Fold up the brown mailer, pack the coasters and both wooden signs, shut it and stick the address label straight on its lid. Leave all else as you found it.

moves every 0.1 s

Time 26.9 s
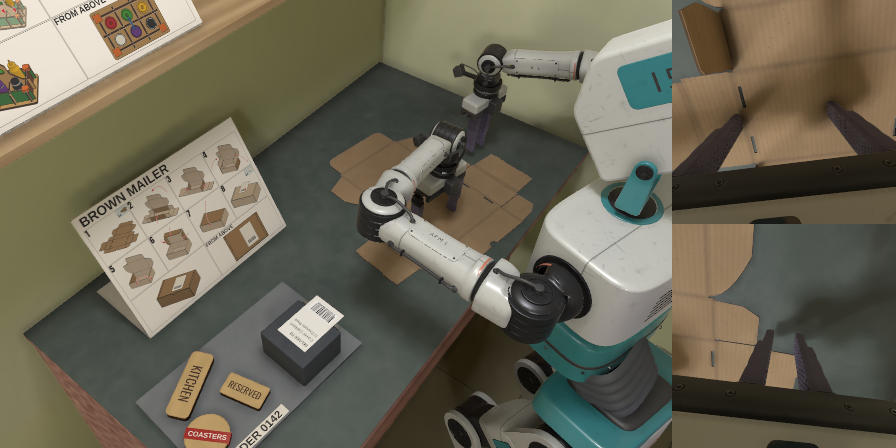C547 R595776579500600499573501569030e658694541 L560781512500600500573500568126e521707449

hold
hold
hold
hold
hold
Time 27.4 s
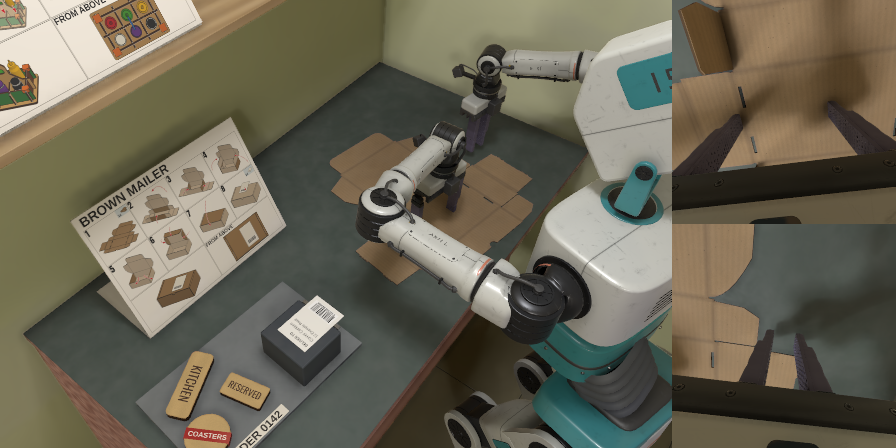C547 R594776579500600500573500569030e658694541 L560781512500600500573500568126e521707449

hold
R499501501
hold
R499501501
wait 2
R497507497
R495514494500501500500
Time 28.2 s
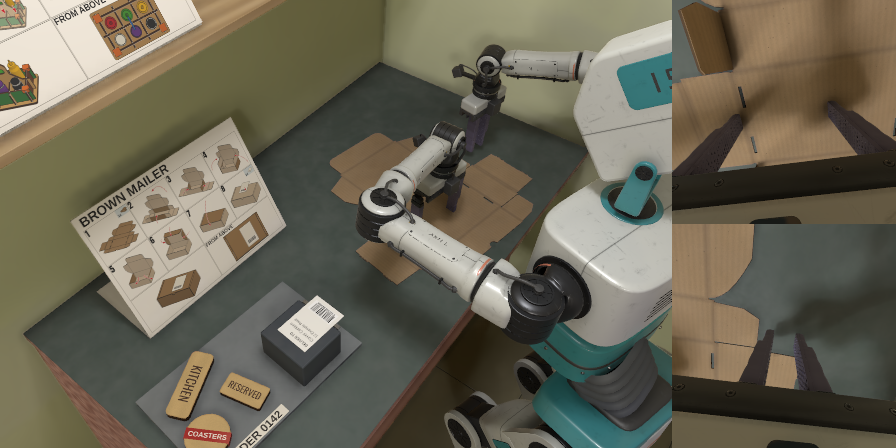C547 R594777578500600500573500569030e657695541 L560781512500600501573500568126e521707449

R495516495
R496513497
R495508496
R494503495
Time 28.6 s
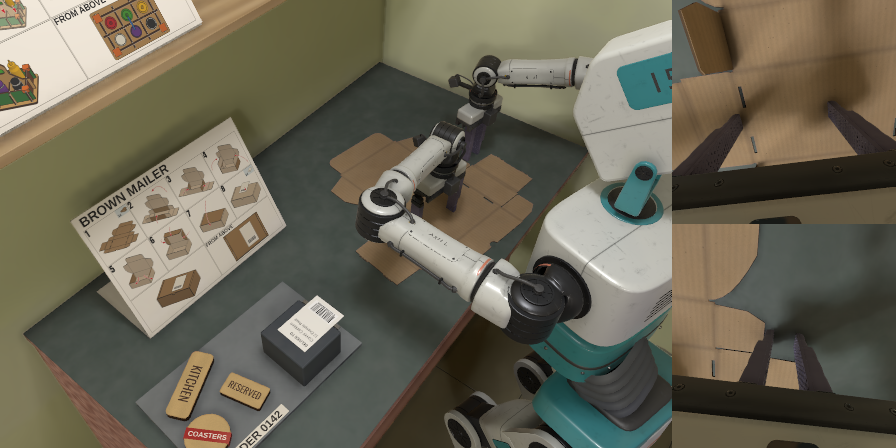C547 R592782576500600500573500568030e656697541 L560781512500600500573500568126e521707448

R495497497
R495491497
R494485496
R492482494e497488497
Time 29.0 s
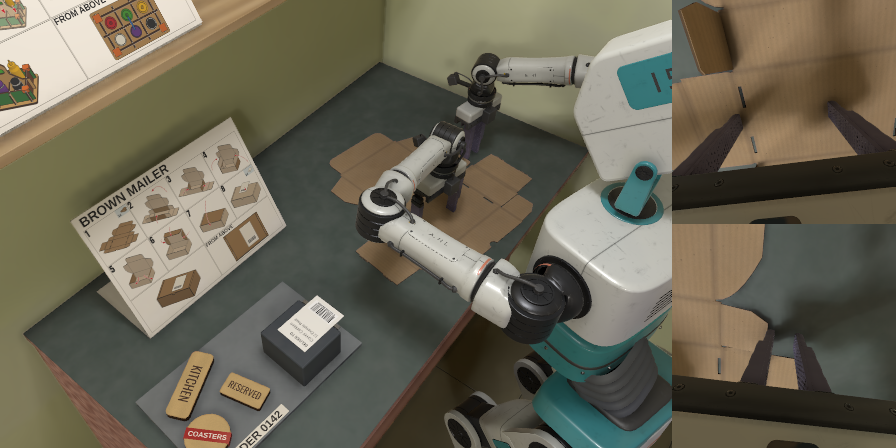C547 R591778575501600501574499568029e656695541 L560781512500600500573500568126e521707448

R488479491e495485495
R485478487e493487495
R480481482
R476487478
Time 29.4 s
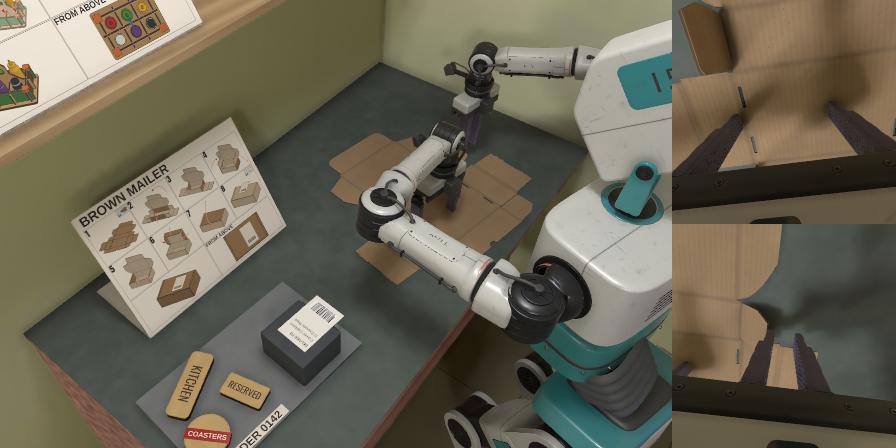C547 R588770572500600501574499568028e653689539 L560781512500600501573500569126e521707448

R474500476
R475510478
R476518479
R478523481
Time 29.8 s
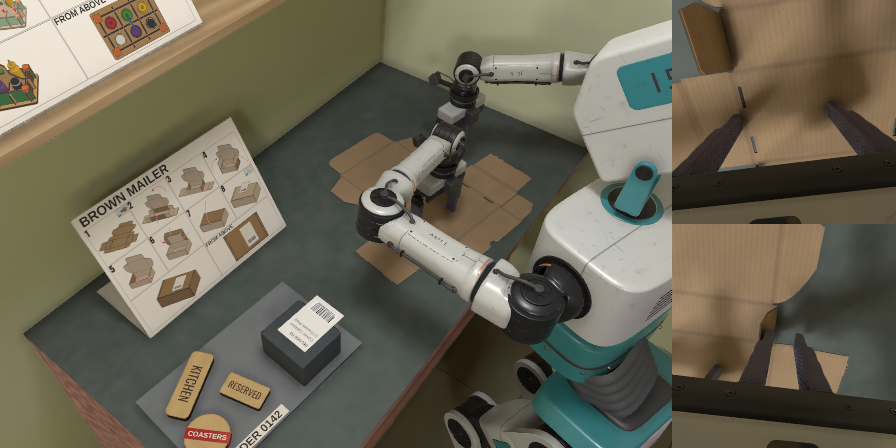C547 R577770562500600500573500568030e645691536 L560781512500600500573500569126e521707448

R483526486
R488525491
R494518496
R497509499
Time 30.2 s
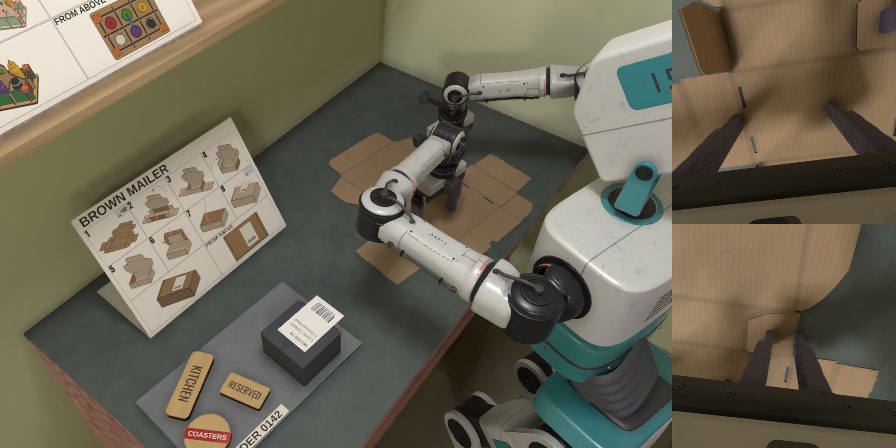C547 R571780556500600500573500568029e641696535 L560781512500600501573500569126e521707448

R498508500
R499505500
R500489502
R502470503
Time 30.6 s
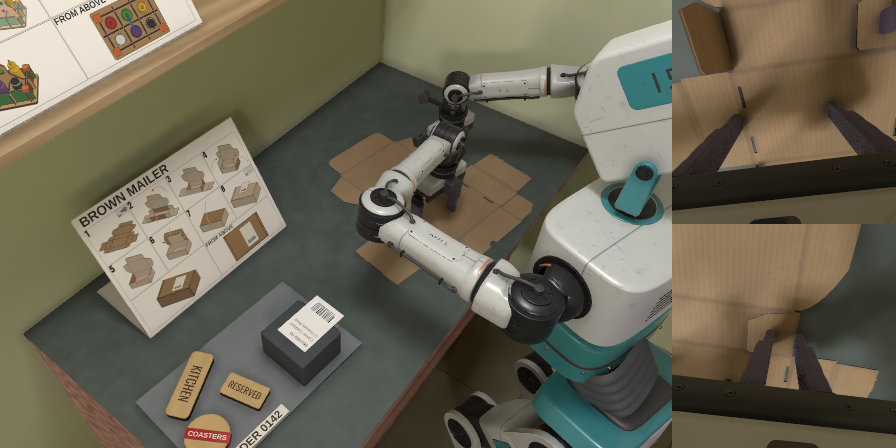C547 R571779556500600500573500568030e641695535 L560781512500600500573500569126e521707448

R504457505e506477498
R508459504e509476498 Le499501499
R524474499
R542491492
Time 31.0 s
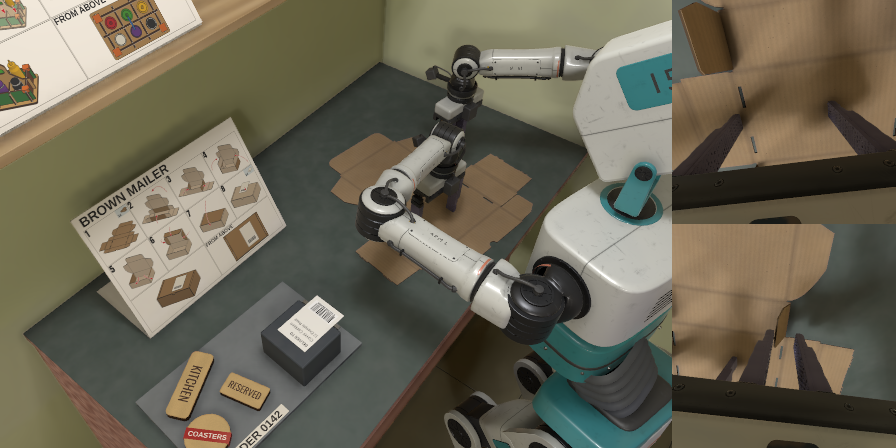C547 R576763557500600500573500568030e648685535 L560781512500600500573500569126e521706449

R549504488
R548511484
R547514482e547494506
R548515482e545496503
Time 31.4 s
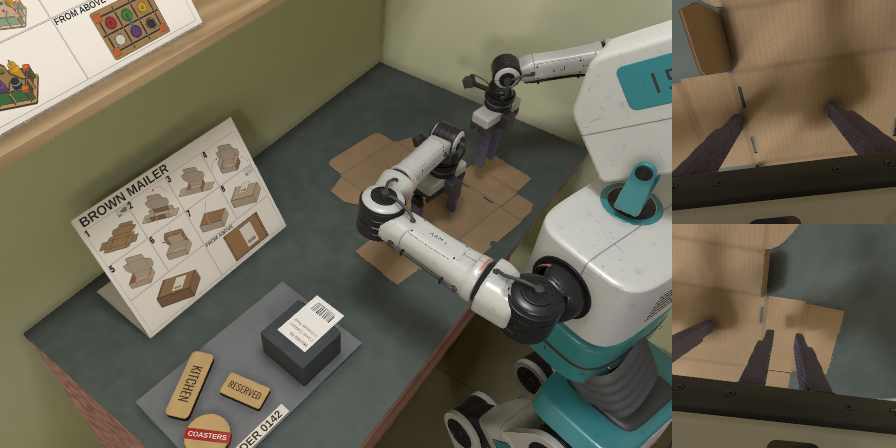C547 R598766550499600501573500568030e671681540 L560781512500600500573500569126e521706448

R547515482e544499501
R547516483e544503499
R546516483e545512499
R542518483e542519499
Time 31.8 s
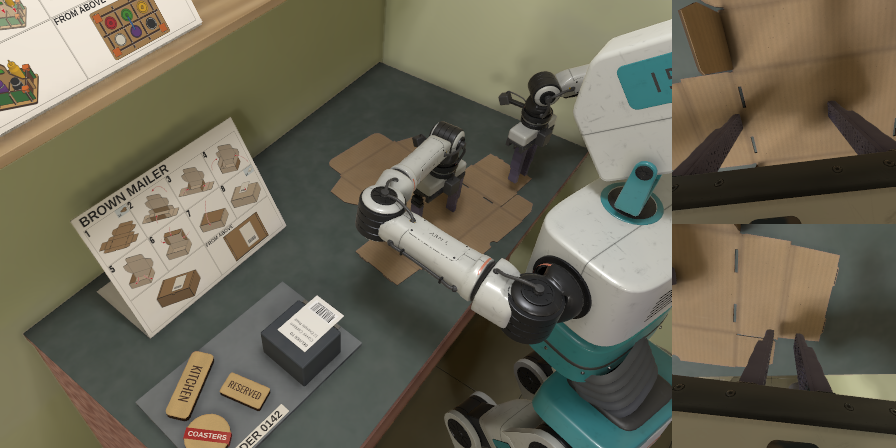C547 R619772543499600501573500568030e691683540 L560781512500600500573500569126e521706449

R528524488
R513528493e508518503
R501520495e499514504
R496507495e495508503
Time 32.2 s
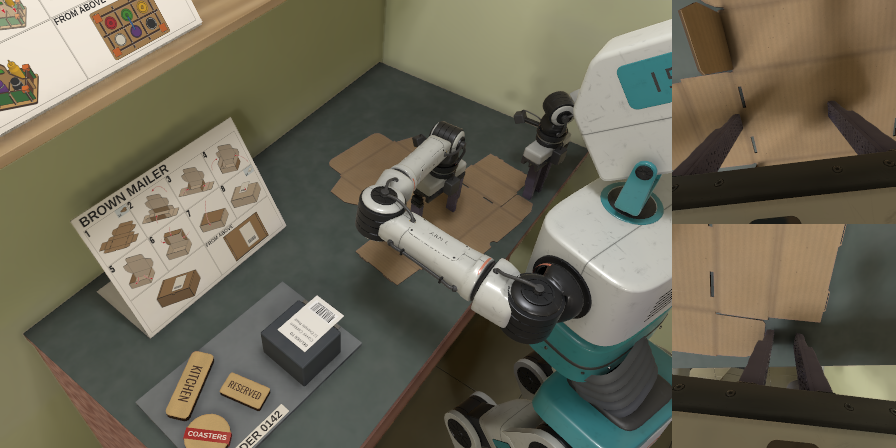C547 R627782538500600500573500568030e698690541 L560781512500600500573500569126e521706448

R495497496
R495491497
R494485496
R492482495
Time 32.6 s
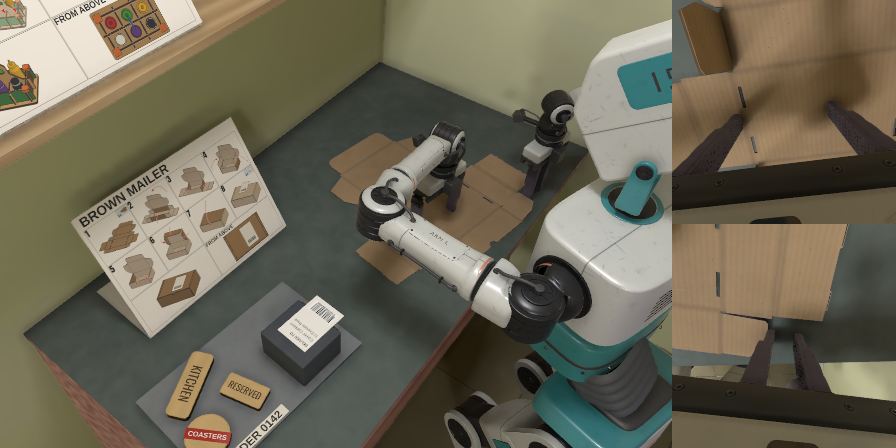C547 R626779537501600501573499568028e697689541 L560781512500600500573500568126e521706448

R489479492
R485477488
R480480484
R476487480
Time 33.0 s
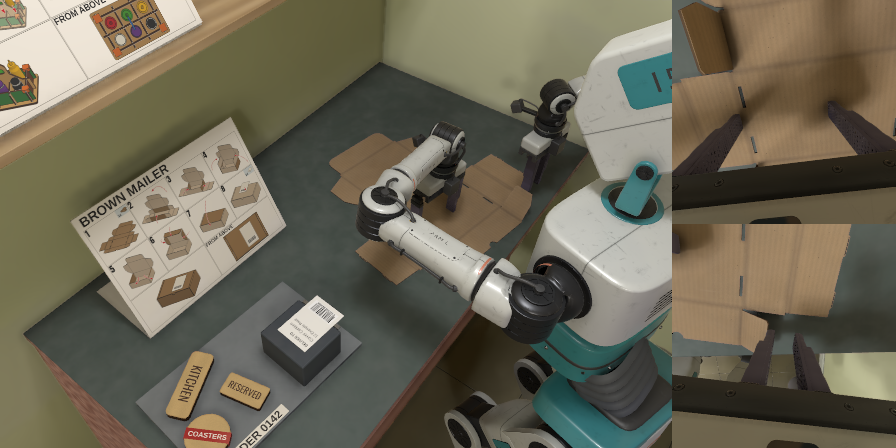C547 R621769533501600501573499568028e693685540 L560781512500600501573500568127e521706448

R473500477e472492502
R474509478e469495502
R476517480e469501503
R478522482e471505503
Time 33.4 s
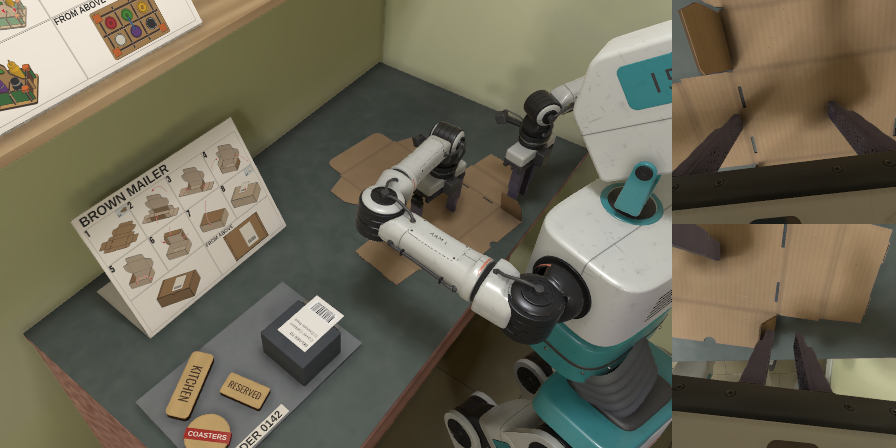C547 R610772523500600501573499568030e680683541 L560781512500600500573500568127e521706448

R483525486e474508502
R489525490
R494518495
R497509499
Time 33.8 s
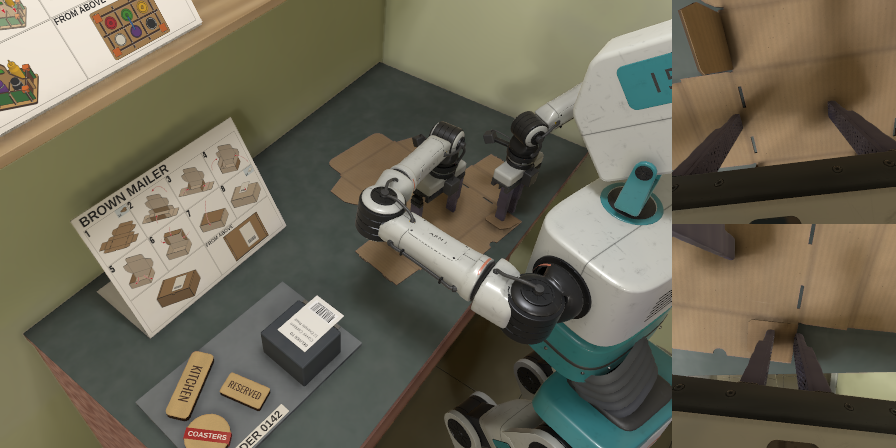C547 R606780519500600501573500568029e672686542 L560781512500600501573500568127e521706448

R498508500
R499505501
R500489502
R502470504
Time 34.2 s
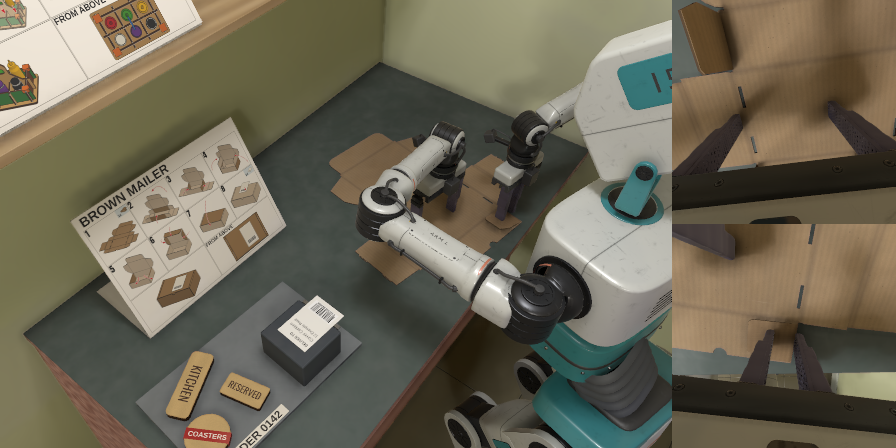C547 R606779519500600500573500568030e673686542 L560781512500600500573500568127e521706448

R503458505
R504459504e513481493
R502475503e508487495
R500492502e502495498
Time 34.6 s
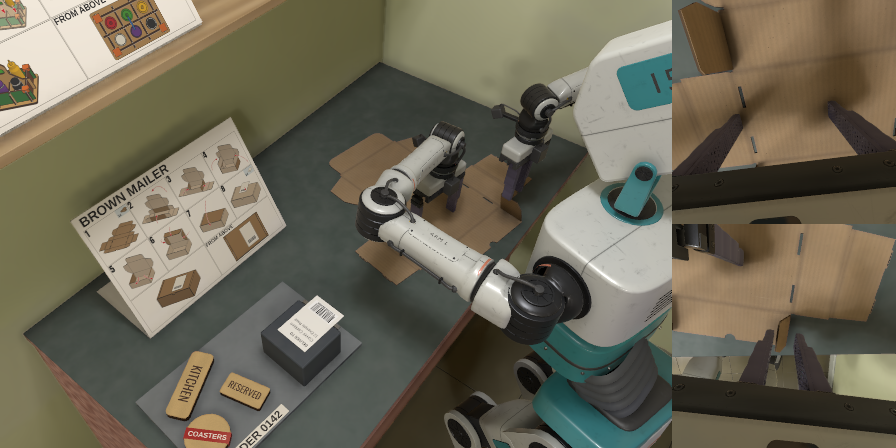C547 R607763520499600501573500568030e678679539 L560781512500600501573500568127e521706448

hold
hold
hold
hold
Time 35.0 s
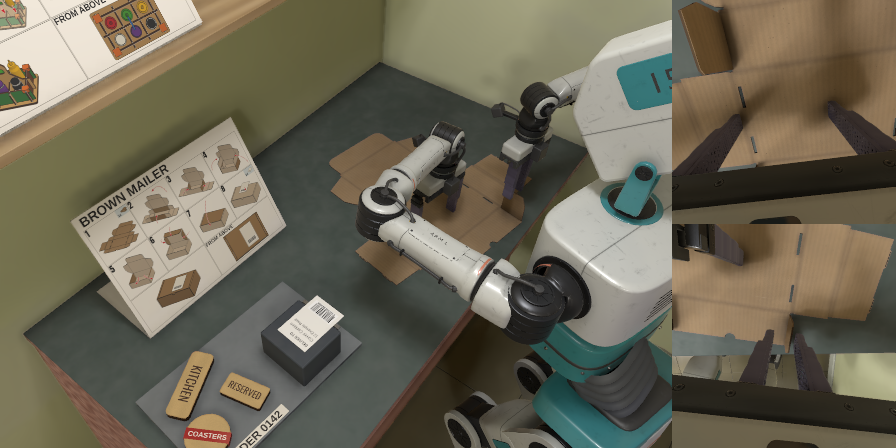C547 R607763520500600500573500568030e678679539 L560781512500600500573500568127e521706448

hold
hold
R499500501500508501500 L498512498
R499499502500516502509 L498513498
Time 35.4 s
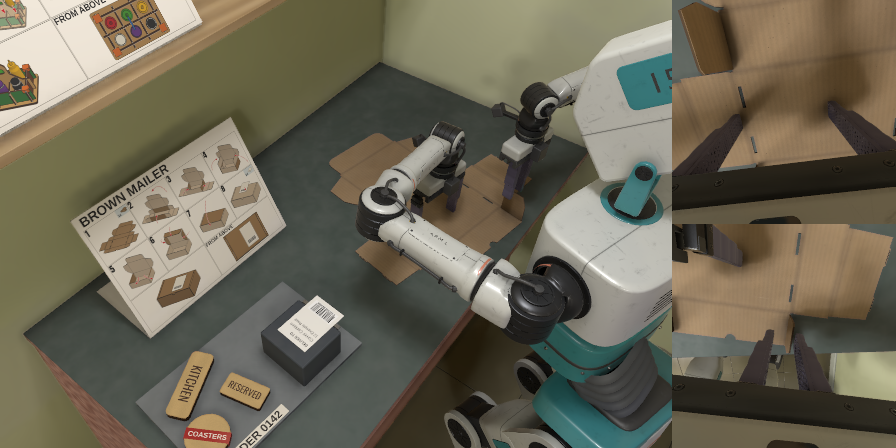C547 R607763520499600500576500564030e678678539 L560781512500600500573500568127e521706448

R499499502500519502500 L498515498
R499499502499519502518 L498516498
R499499502499518502500
R499500503500518502508
